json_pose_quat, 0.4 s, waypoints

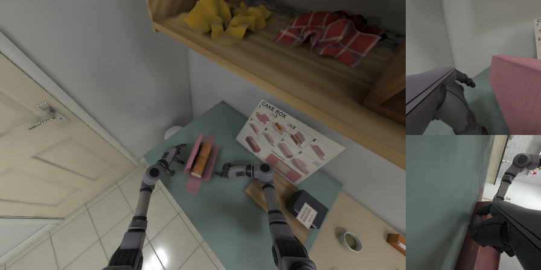R 506 -121 30, 71 53 -46, -60 80 0, 0, tips 32 78 94, 26 110 122, 5 40 64, -11 37 59, -27 36 55. L 571 118 50, 33 -52 -78, -92 2 -40, 64, tips 15 7 125, 25 -100 126, 5 -44 74, -11 -40 66, -27 -38 60. Base. Head 0 57. Camera 230 0 786, 54 0 -84, 0 -100 0
{"right": {"position": [0.506, -0.121, 0.030], "rotation": [0.494, -0.270, 0.810, 0.165], "gripper": 0.000, "thumb": [0.032, 0.078, 0.094], "index": [0.026, 0.110, 0.122], "middle": [0.005, 0.040, 0.064], "ring": [-0.011, 0.037, 0.059], "little": [-0.027, 0.036, 0.055]}, "left": {"position": [0.571, 0.118, 0.050], "rotation": [0.049, 0.621, -0.712, 0.325], "gripper": 0.064, "thumb": [0.015, 0.007, 0.125], "index": [0.025, -0.100, 0.126], "middle": [0.005, -0.044, 0.074], "ring": [-0.011, -0.040, 0.066], "little": [-0.027, -0.038, 0.060]}, "base": [0.000, 0.000, 0.000], "head": [-0.001, 0.999]}

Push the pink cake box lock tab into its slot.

{"right": {"position": [0.511, -0.113, 0.029], "thumb": [0.033, 0.078, 0.095], "index": [0.027, 0.111, 0.121], "middle": [0.005, 0.040, 0.065]}, "left": {"position": [0.569, 0.111, 0.047], "rotation": [0.046, 0.621, -0.713, 0.322], "gripper": 0.066, "thumb": [0.015, 0.009, 0.124], "index": [0.026, -0.100, 0.126], "middle": [0.005, -0.044, 0.075], "ring": [-0.012, -0.040, 0.066], "little": [-0.027, -0.038, 0.059]}, "head": [-0.002, 1.001]}
